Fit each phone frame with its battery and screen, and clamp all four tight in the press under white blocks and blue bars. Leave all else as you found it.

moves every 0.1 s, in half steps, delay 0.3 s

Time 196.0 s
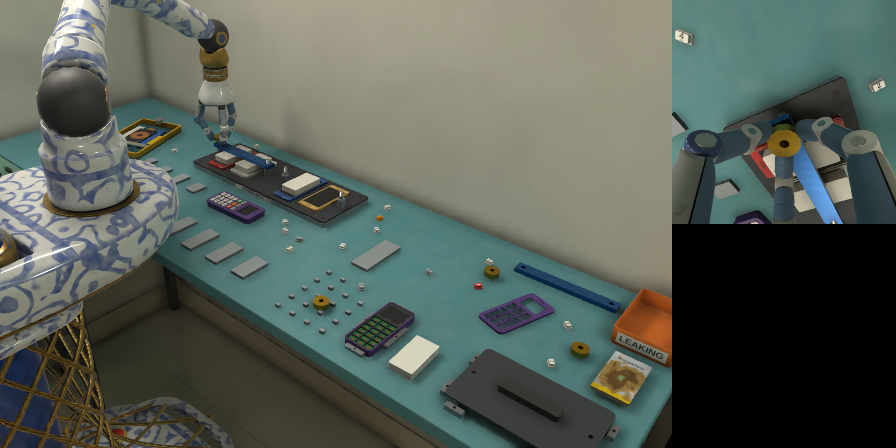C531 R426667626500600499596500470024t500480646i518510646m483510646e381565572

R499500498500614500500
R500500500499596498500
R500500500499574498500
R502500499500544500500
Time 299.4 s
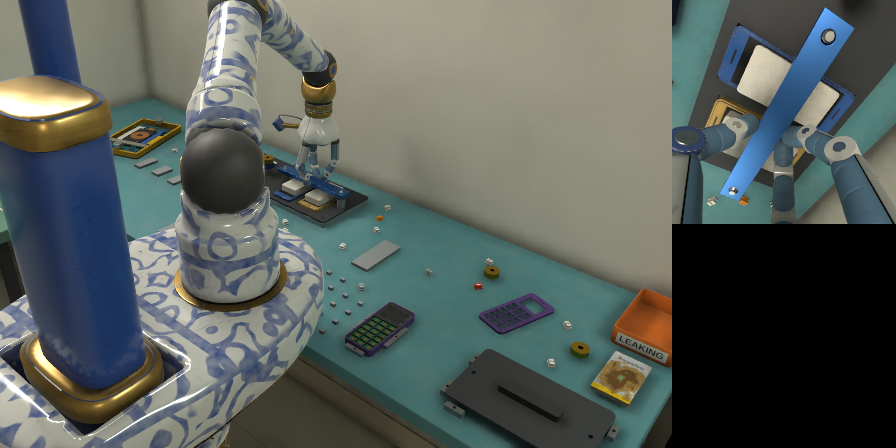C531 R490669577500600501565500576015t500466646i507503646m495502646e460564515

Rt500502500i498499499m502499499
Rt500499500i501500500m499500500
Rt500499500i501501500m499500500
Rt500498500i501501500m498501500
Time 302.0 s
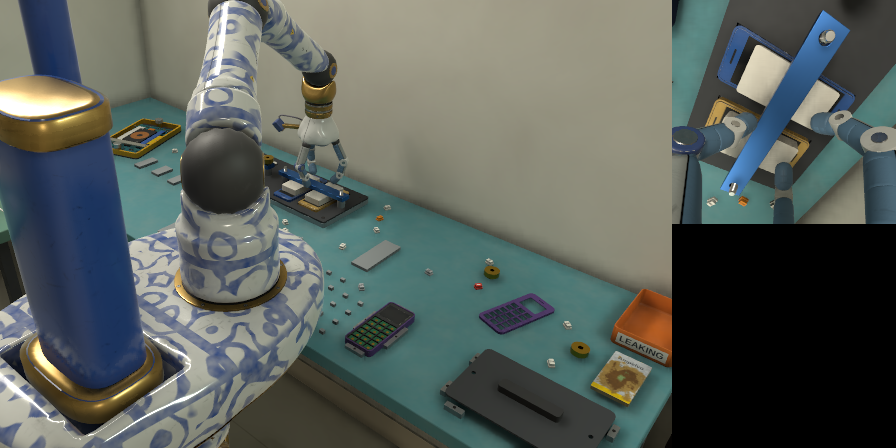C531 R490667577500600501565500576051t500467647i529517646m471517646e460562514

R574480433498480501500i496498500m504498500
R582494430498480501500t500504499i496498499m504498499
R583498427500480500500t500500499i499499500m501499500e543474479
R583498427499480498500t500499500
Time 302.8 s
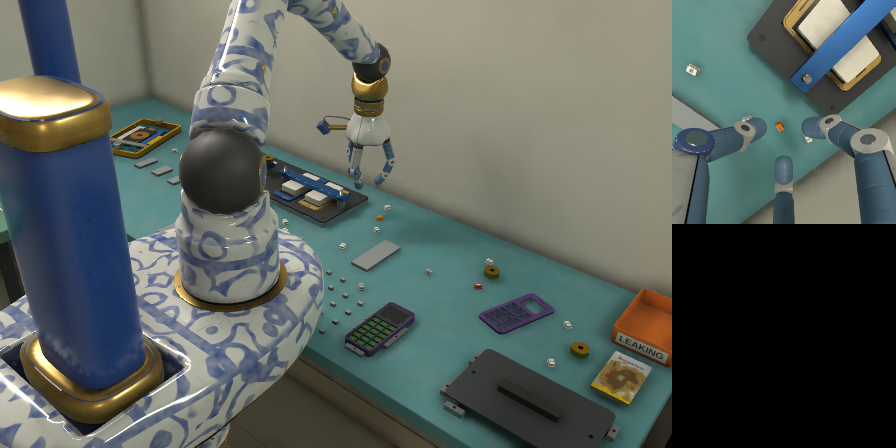C531 R520658551499600501542500591038t500473646i523513646m476514647e476547503

R581500428499480498500
R583500429500480500500
R583500429500480500500e552500475
R583500427499480498500
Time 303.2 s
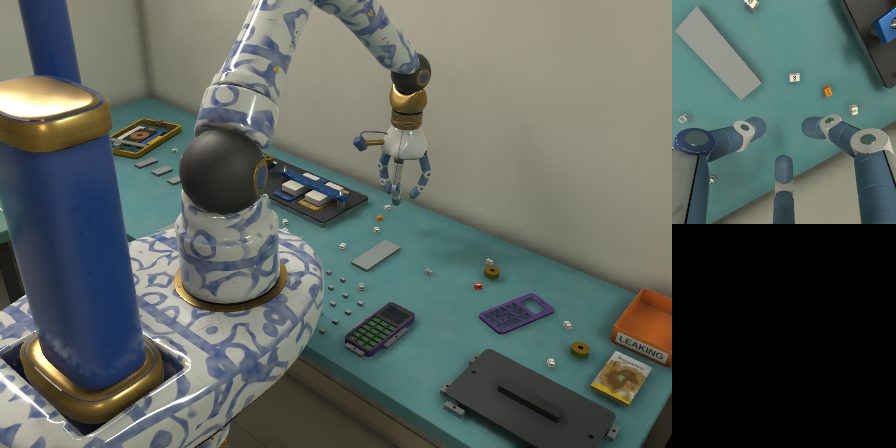C531 R535659538499600501529500596038t500473647i524513646m476513647e485544499

R581500428497480499500
R583500427498478501500
R581504428500480500500
R580516431499480498500
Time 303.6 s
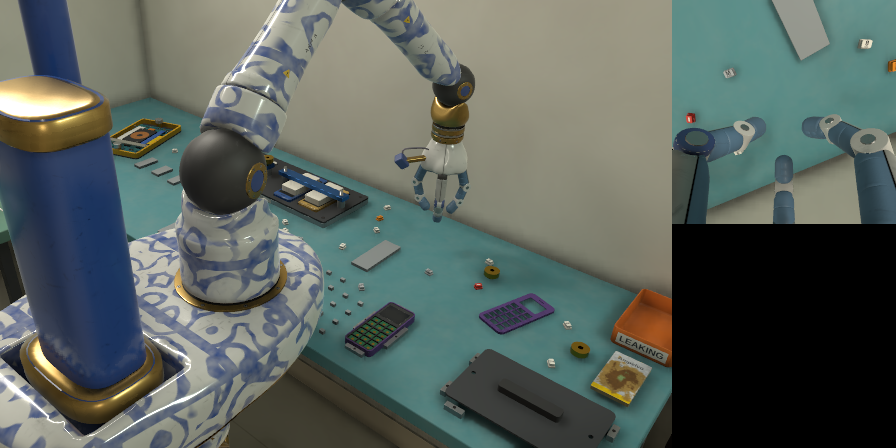C531 R553659523499600501514499599038t500473647i524513646m476513647e497544493

R573532436499480498500
R553554454500484500500
R530566475502488499500e540544501
R511560490
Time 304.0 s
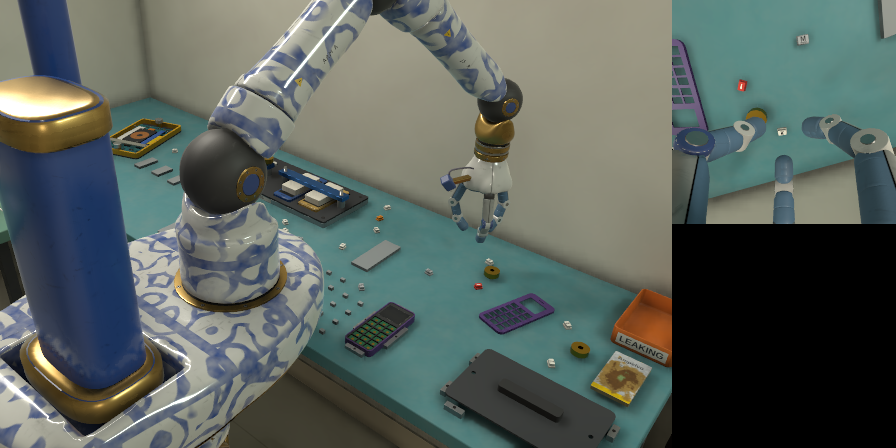C531 R570661508499600500499500600038t500473647i524513646m477513647e510546486

R504542498
R499522498
hold
hold
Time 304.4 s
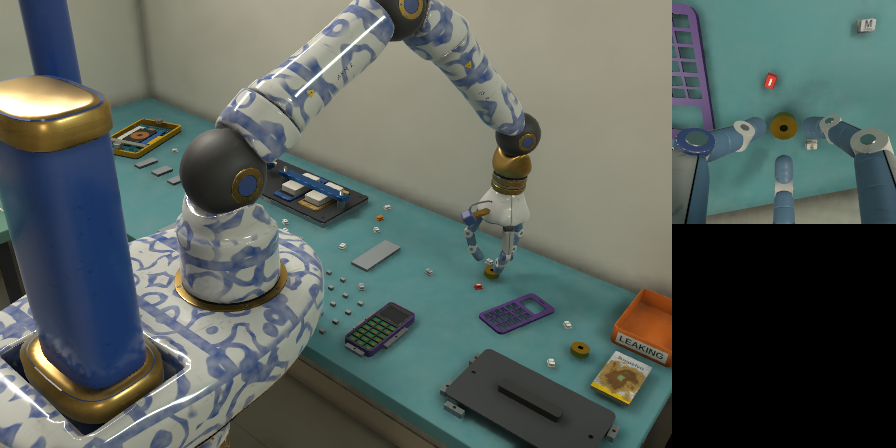C531 R576674503499600500491499600038t500473647i524513646m477513647e520556485

R500500500
R500502500
R501508502
R501514502497500499500
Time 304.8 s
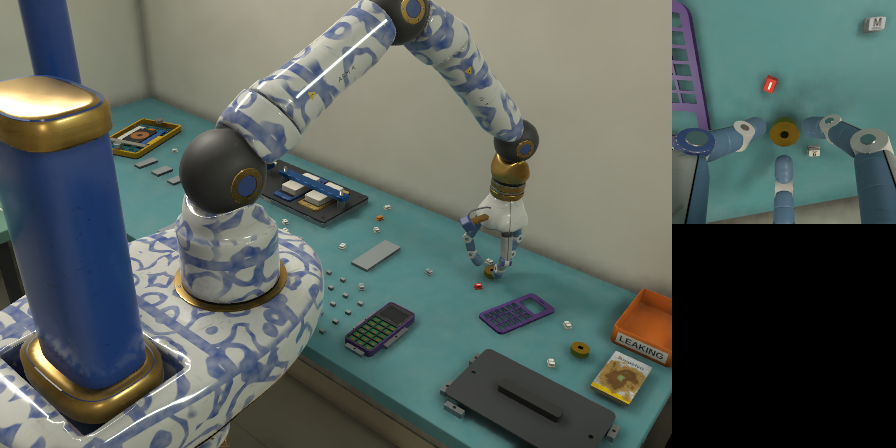C531 R576675503499600501492499600038t500473647i524513646m477513647e520556485

R501516502
R499514503
R500510500
R500506500
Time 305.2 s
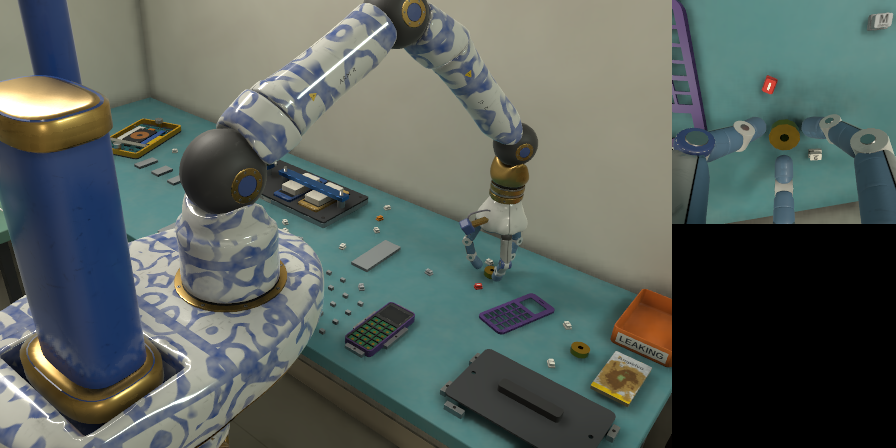C531 R576678503499600499492500600038t500473647i524513646m477513647e520558486

R500504500
hold
hold
Rt500503500i498499501m503498500
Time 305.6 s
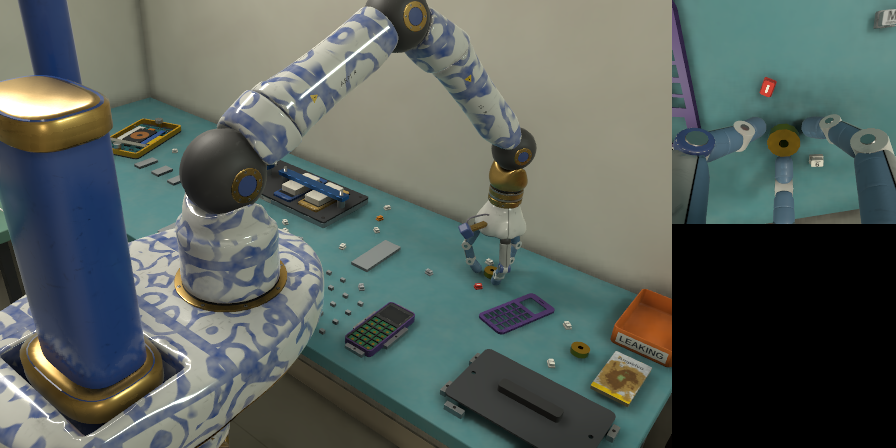C531 R576680503499600499492501600038t500473647i524513646m477513647e521559486

Rt500505500i496498501m505497500
Rt500505500i496498500m505497500
Rt500505500i495497500m505497500
Rt500505500i495497500m505497500
Rt500500499i495497500m501499500
Rt500503499i496498498m505497498
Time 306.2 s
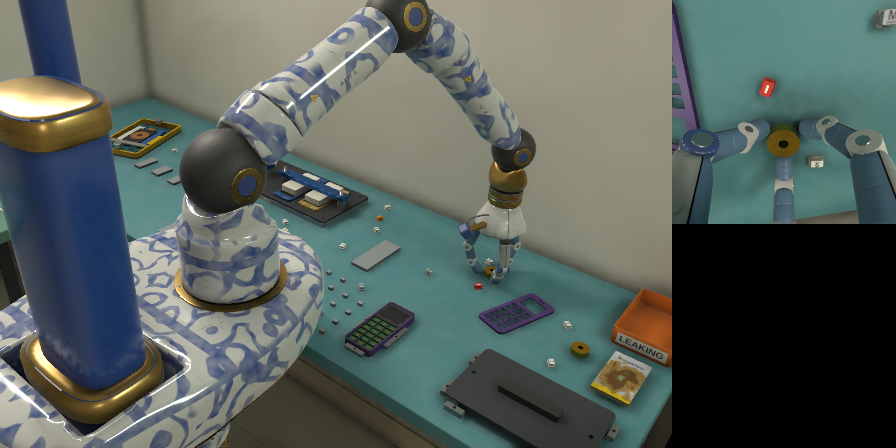C531 R576680503500600499492500600029t500478647i520512647m481511647e521559486

Rt500507497i492496495m509495495
Rt500511496i488493494m514493493
Ri488493494m514493493
hold
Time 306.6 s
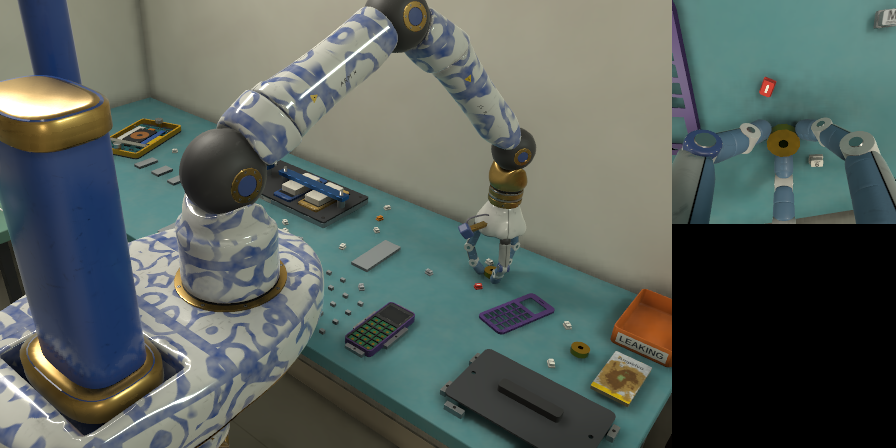C531 R576680503500600500492500600026t500479647i518510647m482510647e521559486

hold
Rt500509496i490494495m511493494
R500498500t500508497i491495496m510494495
R500492500t500507497m509494496
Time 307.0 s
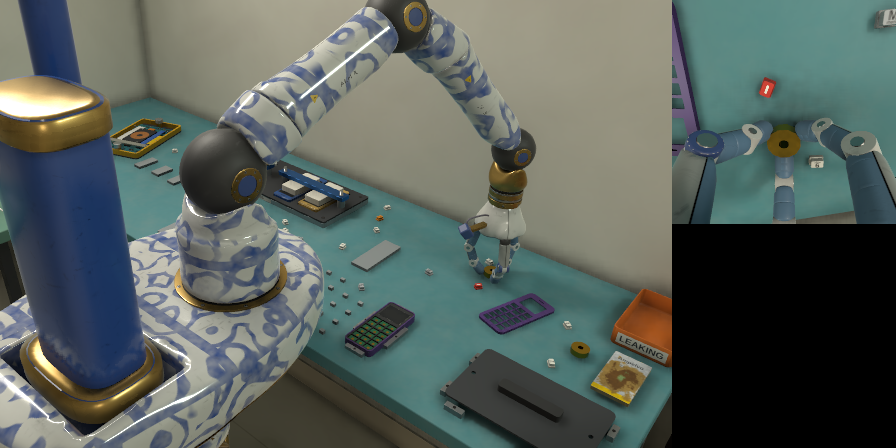C531 R576680503500600499492501600024t500480647i518510646m483510647e521559486

R500484500i492495496m508494496
R500472500t500506497m508495496
R500458500i493496496
R498440501500494500500i493496497
R492432506500484500500t500506498i494496497
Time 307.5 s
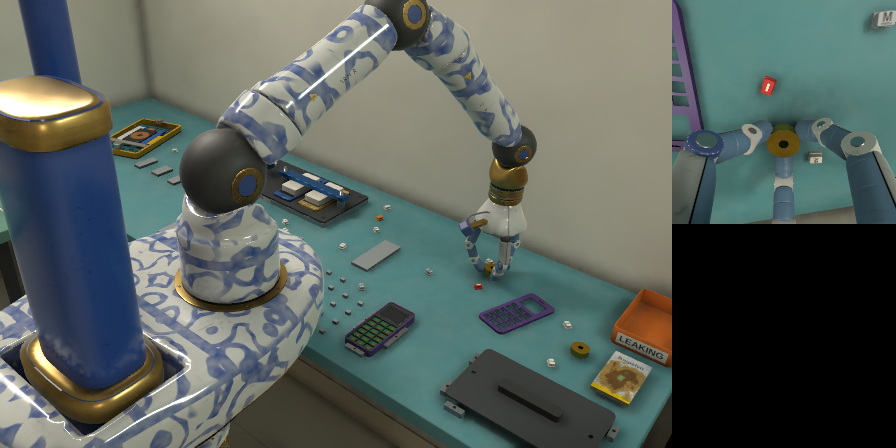C531 R576678503499600499492501600024t500480647i518510646m483510647e521558486

R470434525500462500500m507495497
R444444545500440500500
R428464557498428501500
R422482564498426501500
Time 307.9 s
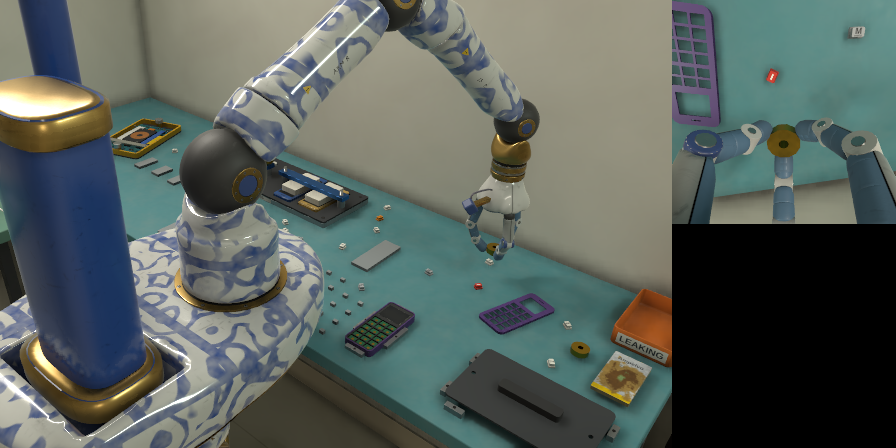C531 R575665504500600500483500599025t500479646i518510646m483510647e517551484

R420494565499426503500e465484515
R417498567501426502500
R416500565501426502500
R418500566500428500500
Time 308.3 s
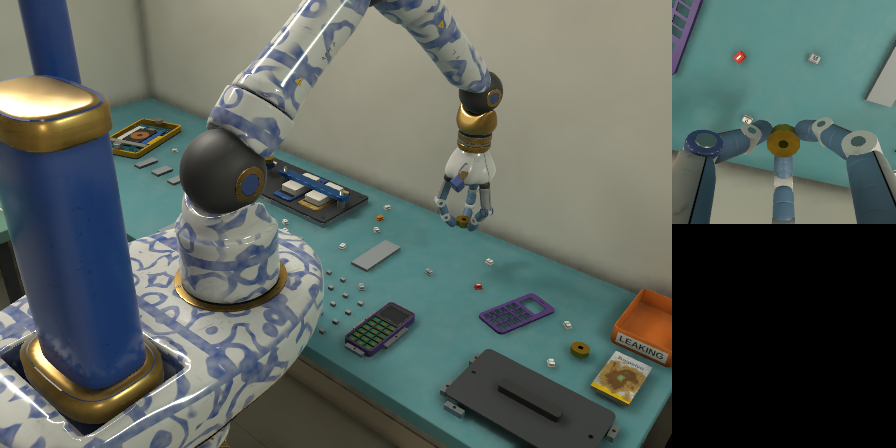C531 R559659517500600499436501577025t500479647i518510646m482510647e508543484

R418498566500428500500
R418498566501428502500m507496497
R418500566501426502500
R420500565500428500500
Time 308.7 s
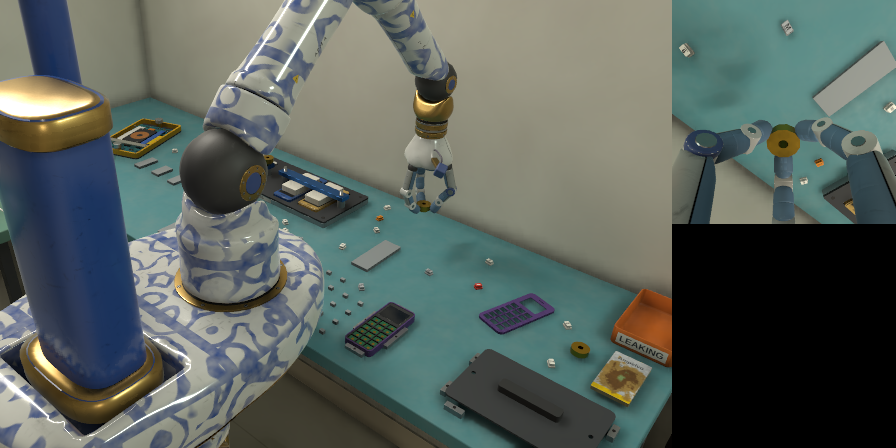C531 R539658532500600499404500526025t500479647i518510646m482510647e500540487

R417500567500426500500e472508525
R418500566501428502500
R418504564501428502500
R423512561500430500500
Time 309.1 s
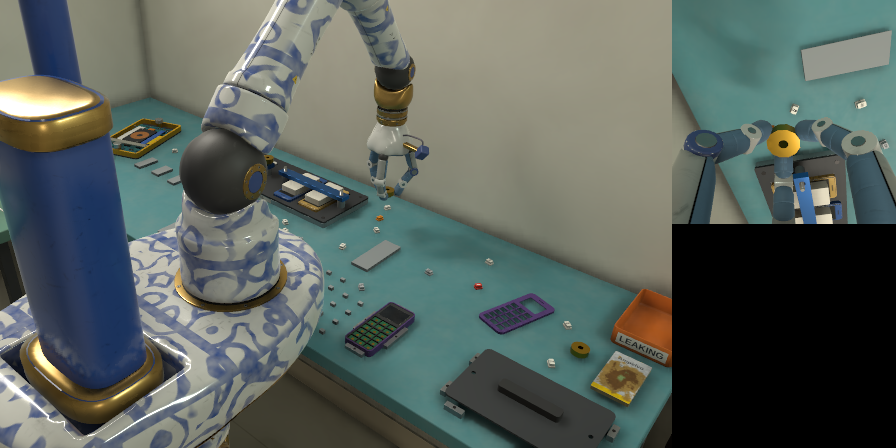C531 R522659546500600499404500472025t500479647i518510646m482510647e495542492

R436522551502438499500
R455528535503452501500
R477518518501474502500
hold
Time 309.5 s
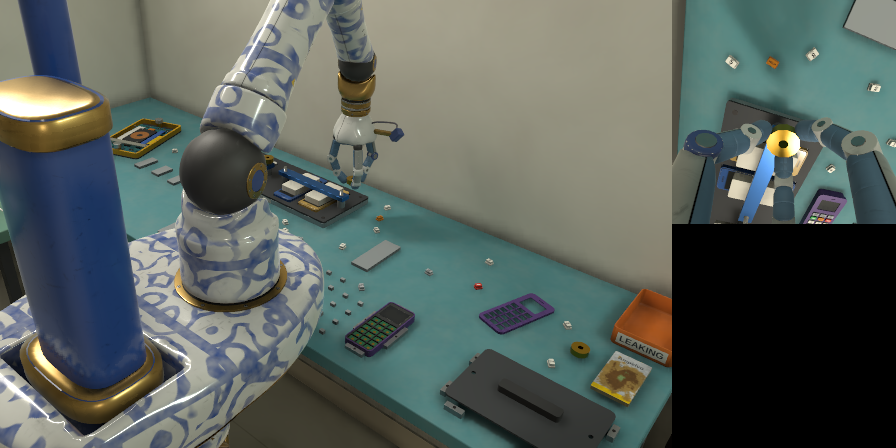C531 R506661559500600499430500429025t500479647i518510646m482510647e492546498

hold
hold
R501506497t500509496i491495496m510493495
R501512497t500510496i490494496m511493495
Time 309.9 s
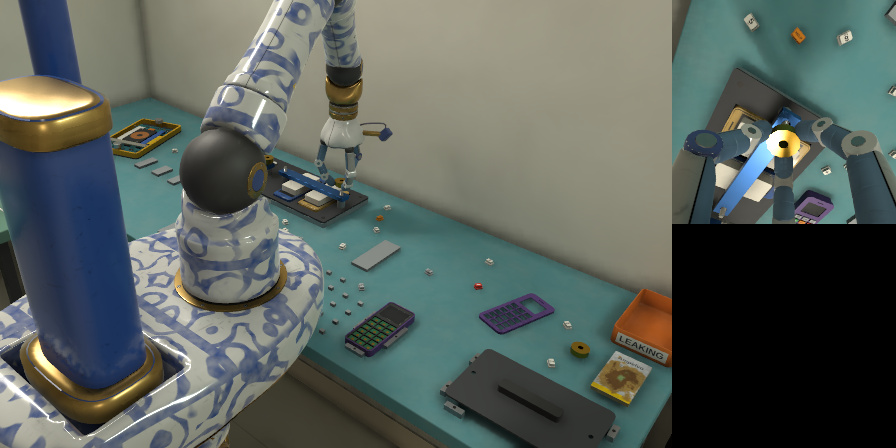C531 R503664561500600499439499421025t500479647i518510646m482510647e492549500

R501512497m511493494
R502508499
R502506499
R500504500i490493495
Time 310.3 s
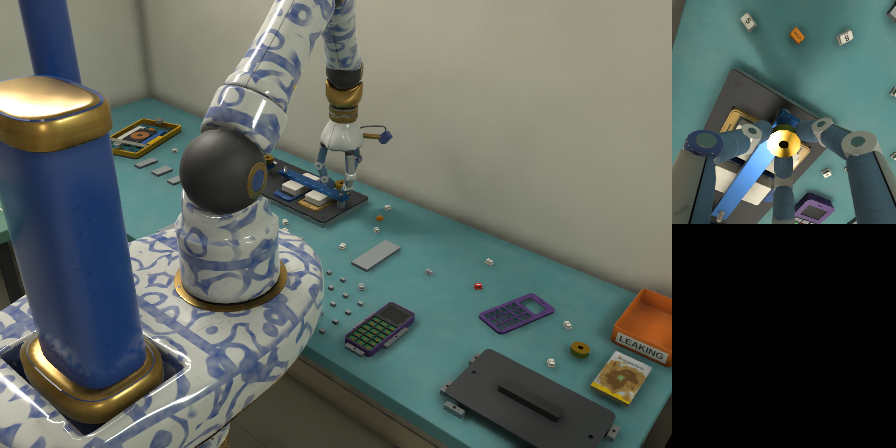C531 R503665561500600499438499421024t500480646i518510646m483510647e492549500

R500504500
R500504500500504500500
R500502500500528500500
R502500499500558500500
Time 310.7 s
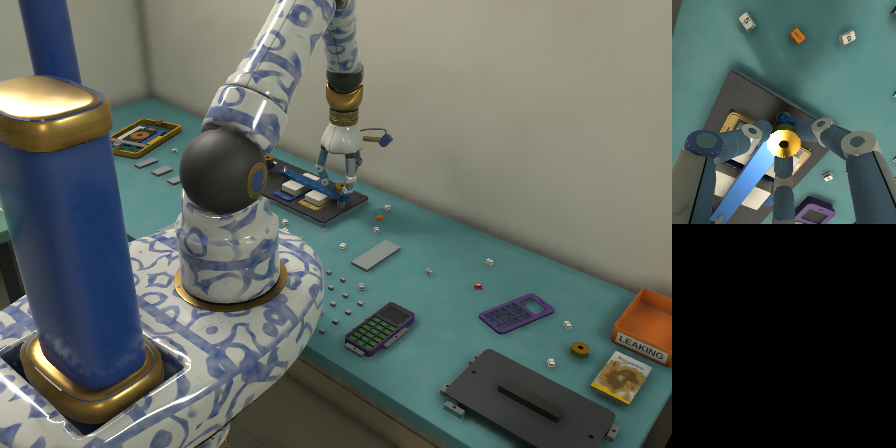C531 R503667561500600499438499421024t500480646i518510647m483510646e492550501

R502500499500586500500e469498510
R502500499500604500500
R499500498500614500500
R501500497500616500500
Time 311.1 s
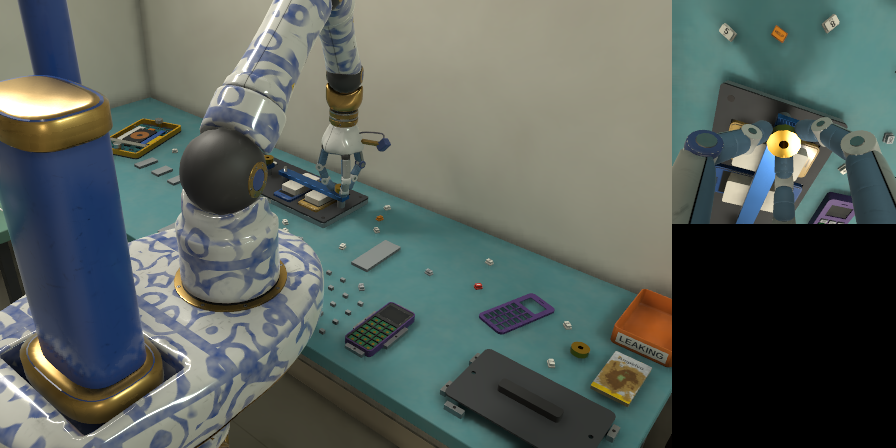C531 R503667561499600499413499450024t500480646i518510646m483510646e489550502

R499500498500616500500
R499500498500616500500e460504515
R499500498498616501500
R499500498498616501500
